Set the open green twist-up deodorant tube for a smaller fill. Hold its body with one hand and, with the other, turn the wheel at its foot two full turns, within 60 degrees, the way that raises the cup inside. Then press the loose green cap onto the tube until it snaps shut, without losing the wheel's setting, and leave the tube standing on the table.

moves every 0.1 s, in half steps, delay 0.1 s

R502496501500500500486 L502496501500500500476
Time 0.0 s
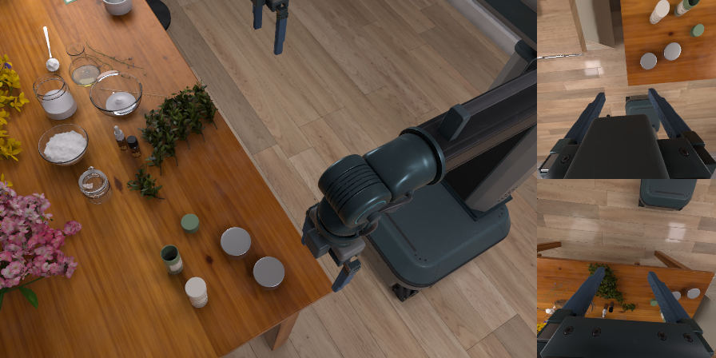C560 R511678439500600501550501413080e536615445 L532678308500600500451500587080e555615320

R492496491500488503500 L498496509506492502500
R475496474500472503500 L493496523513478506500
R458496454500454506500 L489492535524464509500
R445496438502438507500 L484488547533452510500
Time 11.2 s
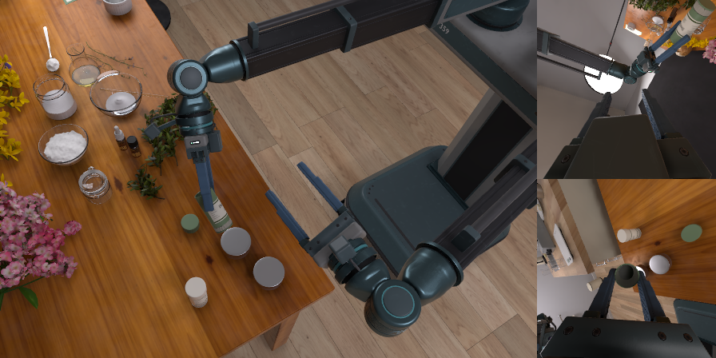C560 R485697346518571432504568573037e497652399 L516655335444503583428547449056e571652299

R558376515444500464500 L492502494498494499500
R550374503446500468500 L492502494498494499500
R544378495449500470500 L494502495498496499500
R531398492458500478500 L495500496
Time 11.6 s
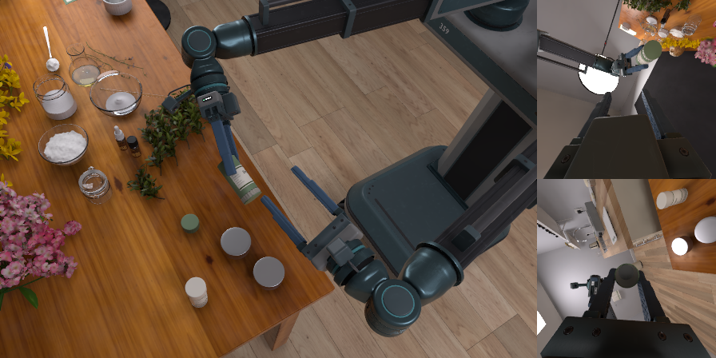C560 R497674349531534411525587542037e502652414 L514656334440505580431548446056e571652299

R521422491469500484500 L496500499499498502500
R512452492481500492500
L502496501500498500500
hold
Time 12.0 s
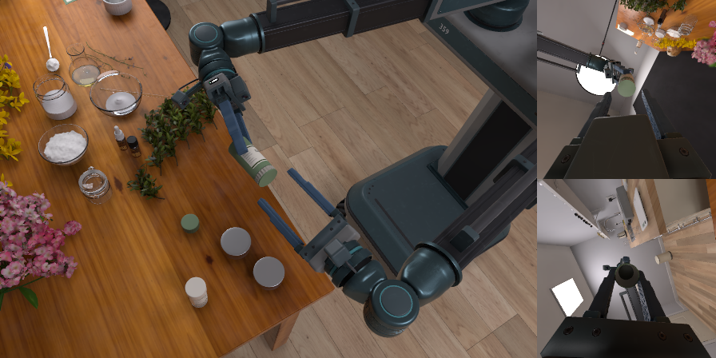C560 R501659347533509406536591521037e505653415 L512657333439506579432547444056e571653299

hold
R502496501
hold
L503496500
R504494501
hold
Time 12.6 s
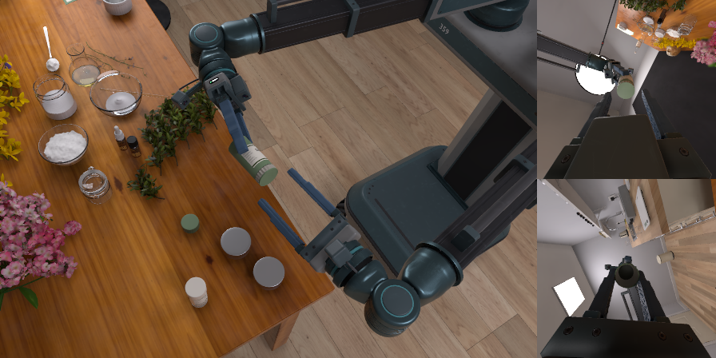C560 R501658347533508406536591521037e505653415 L513657333439506579432547444056e571653299

R503494500500500500500
R502496501
hold
L499496507500500500494
L490496518
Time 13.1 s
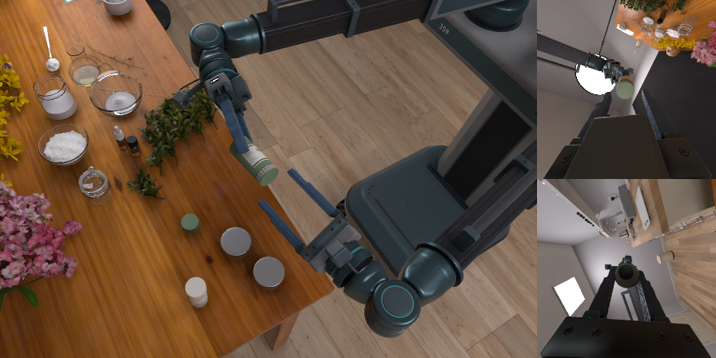C560 R502658347533508406536591521037e505653415 L513657333439506579432547444056e571653299

L484496528
L481496531
L487496525
L493496515499498502500
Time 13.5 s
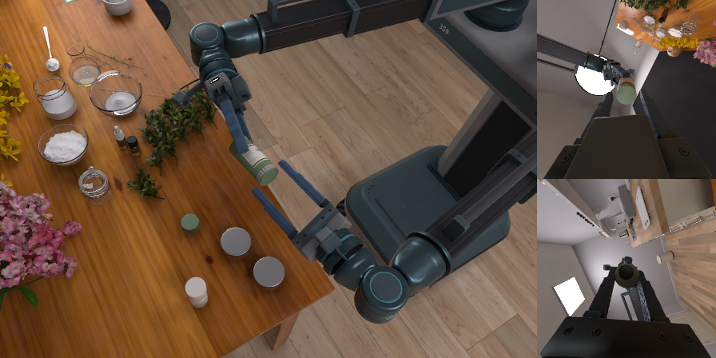C560 R502658347533508406536591521037e505653415 L509657339439506579432547444050e568653304

hold
hold
L503496500500500500486
hold
hold
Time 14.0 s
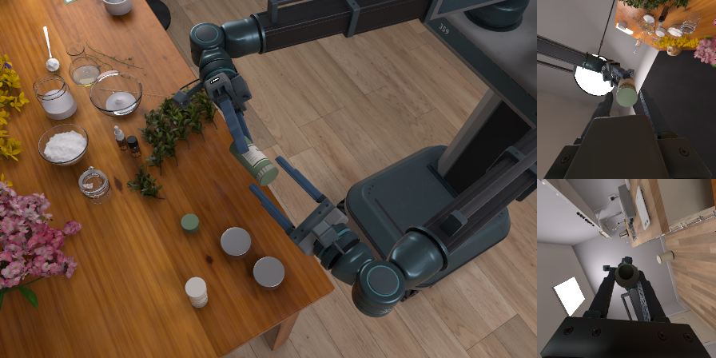C560 R502658347533508406536591521037e505653415 L508657339438506579432547443050e568653305

hold
hold
hold
L502496501487502515500
L502496501460504547500
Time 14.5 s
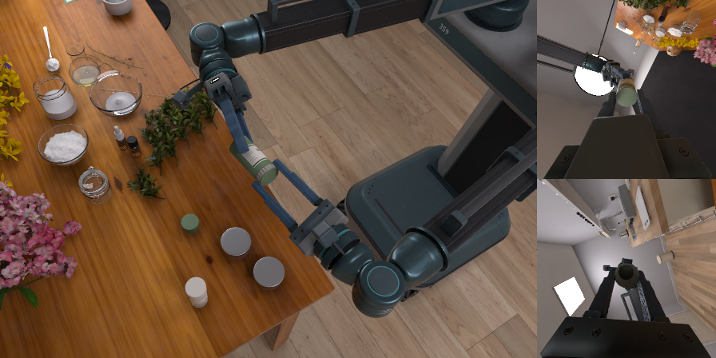C560 R502658347533508406536591521037e505653415 L508657339438506579432547443038e568653305

L502496501440506575500
L502496501431508585497
L502496501431508585500
L503496503431508585500
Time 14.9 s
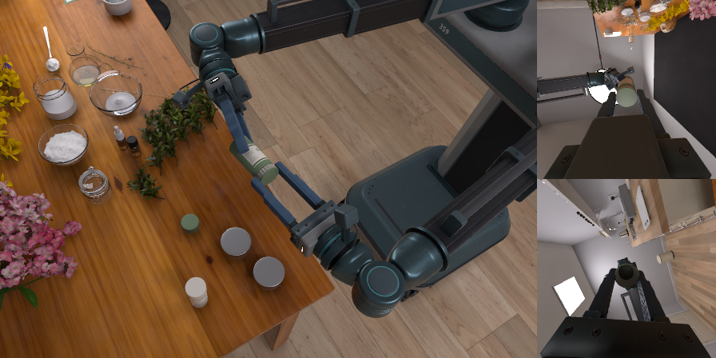C560 R502658347533508406536591521037e505653415 L508657339439506579421491439038e568653305

L503496503429508587500
L503496503429508587500
L503496503431508585500
L503496503431508585500
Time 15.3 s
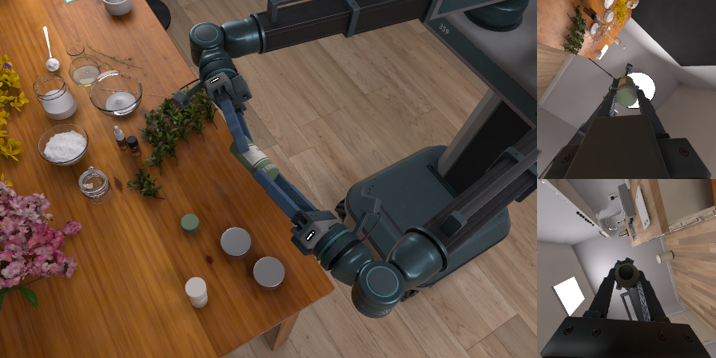C560 R502658347534508406536591521037e505653415 L508657339439506579448422465038e568653305

R500494500 L503496503429508587500
L503496503429508587500
L503496503429508587500
L503496503429508587500
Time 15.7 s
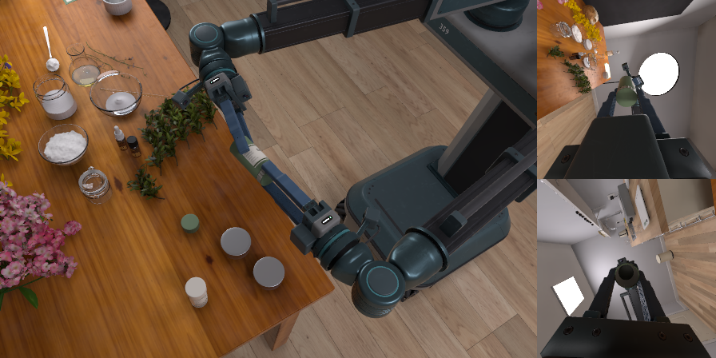C560 R502659347534509406535591521037e505653415 L508657339439506579506401513038e568653305

L504496501431508585500
L504496501431508585500
L502496501429508587500
L502496501429508587500
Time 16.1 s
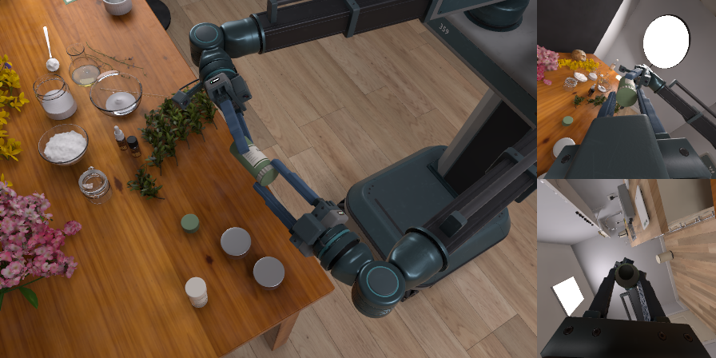C560 R502659347534509406535591521037e505653415 L508657339439506579565448555038e568653305

L502496501429508587500
L504496501429506587500
L504496501443506570509
L502496501468504538500
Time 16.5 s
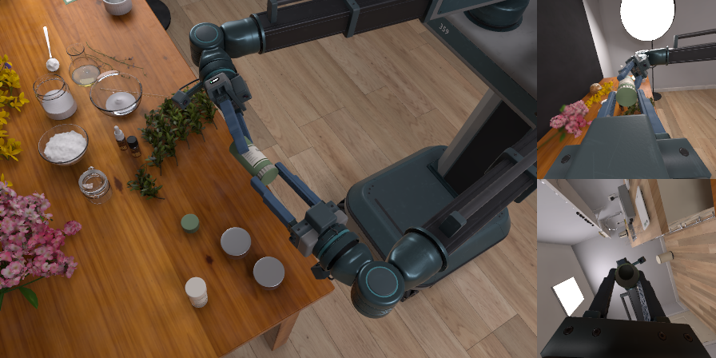C560 R502659347533509406536591521037e505653415 L508657339439506579578516560038e568653305

hold
hold
hold
hold
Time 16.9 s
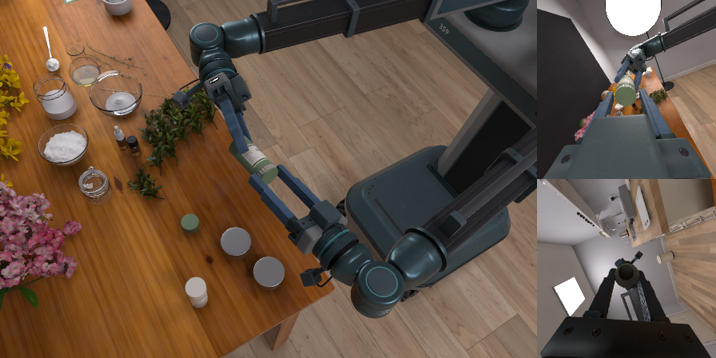C560 R501658347533508406536591520037e505653415 L508657339439506579575537555047e567653305

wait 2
L503494500527496465500
L503494500555494431500
L502496501568492413500
L502496501568492413500
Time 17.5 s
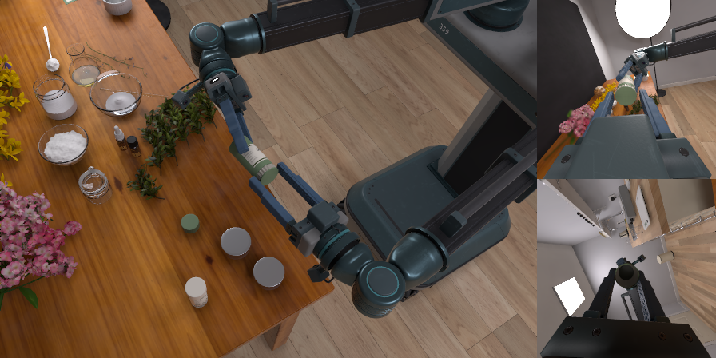C560 R502658347533508406536591521037e505653415 L508657339439506579579497562047e568653305

L503496503568492413500
L503494500568494413500
L502496501569494412500
L502496501569492412500
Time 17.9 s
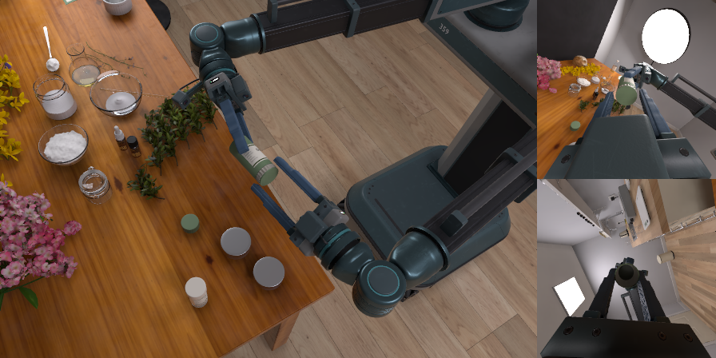C560 R502658347533508406536591521037e505653415 L508657339439506579551426545047e568653305

L503494503568492413500
L502494501569492415500
L500494500568494413500
L502496501568494413500
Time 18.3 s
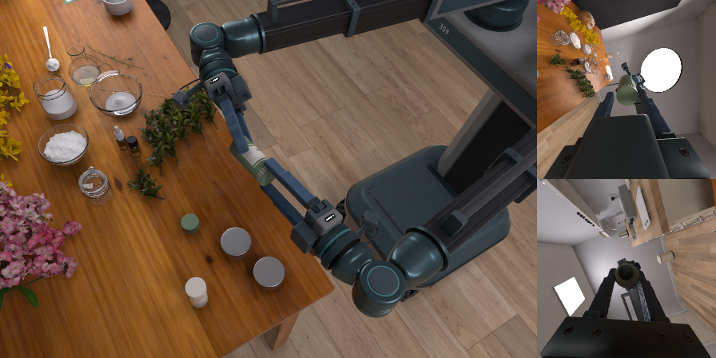C560 R502658347533508406536591521037e505653415 L508657339438506579500400507047e568653305

L502496501568492413500
L504494501569492412500
L503494500569492412500
L502494501569492412500
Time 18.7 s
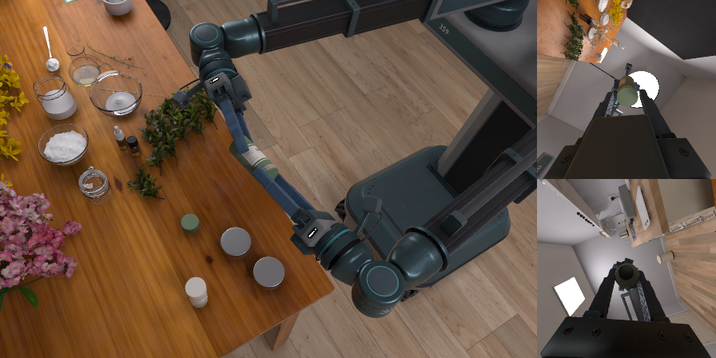C560 R502658347533508406536591521037e505653415 L508657339439506579443428461047e568653305

L502496501568492413500
L502494501567494415500
L502494501568494413500
L502494501564492418500
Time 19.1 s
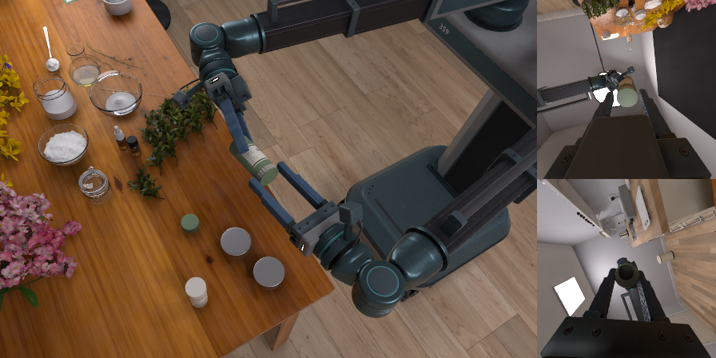C560 R502658347533508406536591521037e505653415 L508657339439506579421499439047e568653305

L503496503541494448500
L503496500515498479500
hold
L502496501500500500489
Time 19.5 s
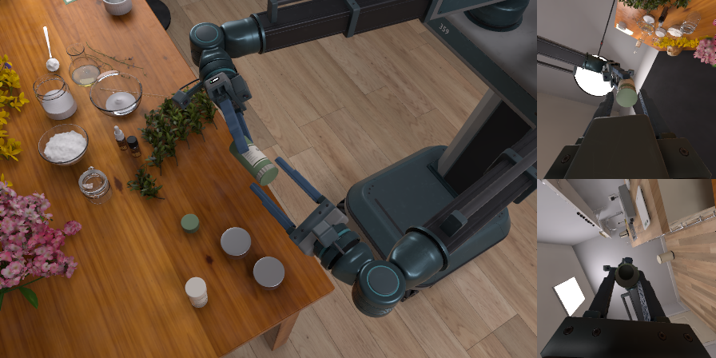C560 R502658347533508406536591521037e505653415 L509657339439506579432547443047e568653305

L503494503
hold
hold
hold
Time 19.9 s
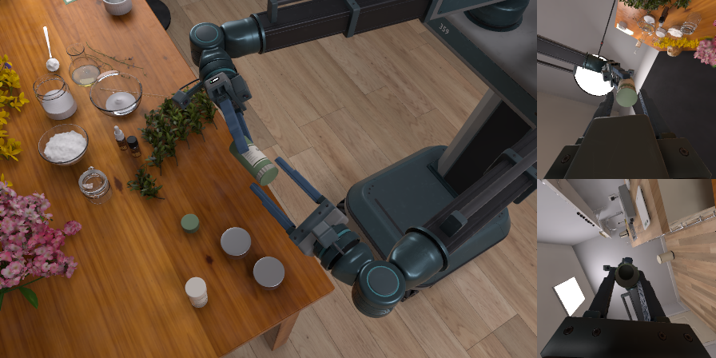C560 R502658347533508406536591521037e505653415 L509657339439506579432547444047e568653305

L502496501
L502496501495500506500
L502496501472504534500
L502496501446506567500
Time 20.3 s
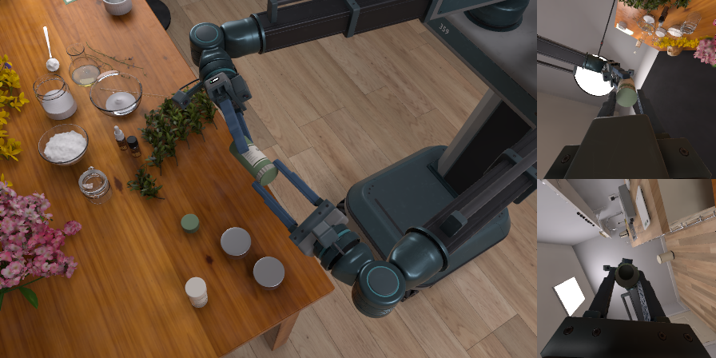C560 R502658347533508406536591521037e505653415 L509657339439506579432546443038e568653305

L502496501432506584497
L502496501432506587500
L502496501431508585500
L502496501431508585500
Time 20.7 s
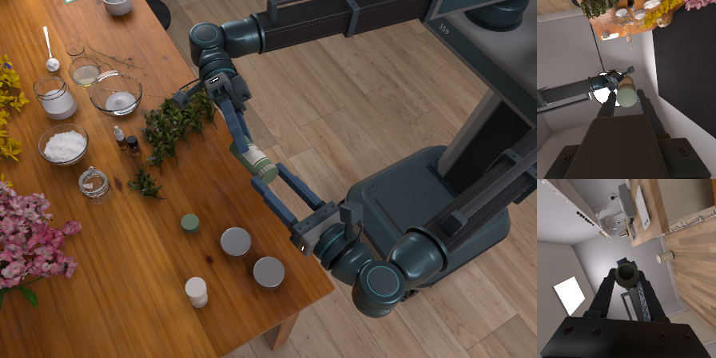C560 R502658347534508406536591521037e505653415 L508657339439506579424469443038e568653305

L503496503429508587500
L503494503431508588500
L503494503431508588500
L503496503431508585500
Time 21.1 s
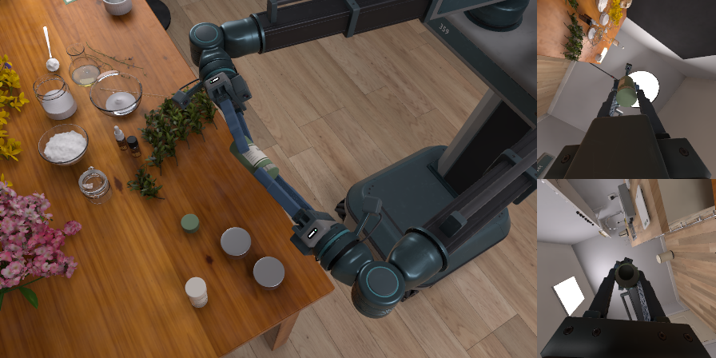C560 R502658347534508406536591521037e505653415 L508657339439506579455415472038e568653305

L503496503429508587500
L503496503429508587500
L503496503429508587500
L503496503431506585500
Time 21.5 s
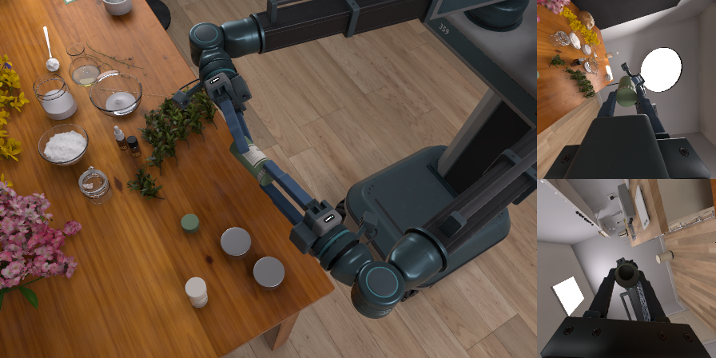C560 R502659347534509406535591521037e505653415 L508657339439506579516403520038e567653305

L503496503429508587500
L503496503428508588500
L503496503429508587500
L503496500431508585500
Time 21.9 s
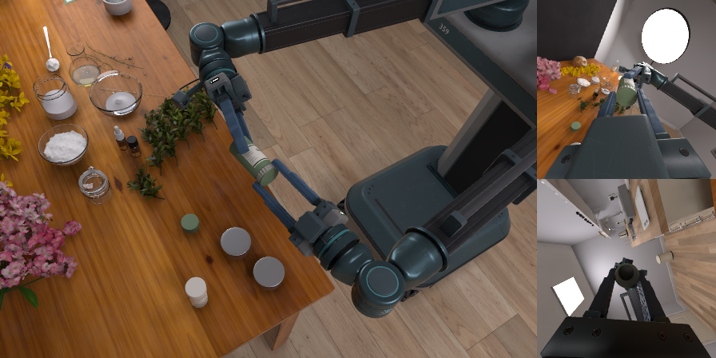C560 R502659347534509406535591521037e505653415 L508657339439506579567451556038e568653305

L502496501431508585500
L502496501434506581509
L503496503458504553500
L502496501482502521500
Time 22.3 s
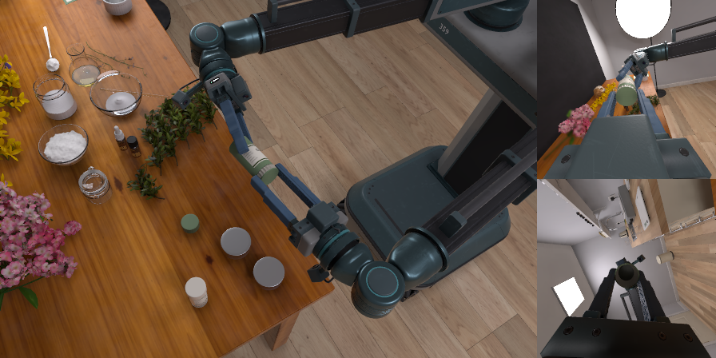C560 R502658347533508406536591521037e505653415 L508657339439506579577525558038e568653305

hold
hold
hold
hold
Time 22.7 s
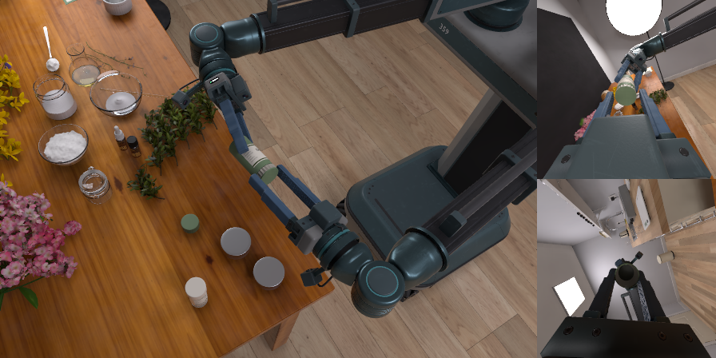C560 R501658347533508406536591521037e505653415 L508657339439506579575537555047e568653305

L503494500
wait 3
L502496501527498465500
L502496501555494431500
L502496501567492415500
L503496503568492413500
